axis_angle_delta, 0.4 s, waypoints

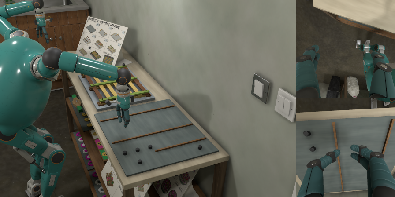R 260 -673 95, 1 4 -100, 23 97 4, 26, tips 0 -22 145, 12 20 146, -12 21 146. L 291 404 190, 0 0 -100, 0 -100 0, 126, tips 0 75 145, 12 -74 147, -12 -74 147. Base. Camera -426 -1833 958, 51 71 -48, 82 -58 0

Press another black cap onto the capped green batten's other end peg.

right position: -6.2 -10.2 -1.0; rotation: -0.84 0.55 0.03 0.4; gripper: 2.6; thumb: 0.0 0.1 0.0; index: 0.0 0.0 0.0; middle: 0.0 0.1 0.0
left position: 0.0 0.0 0.0; rotation: 0.95 0.30 -0.03 0.1
base: 0.0 0.0 0.0
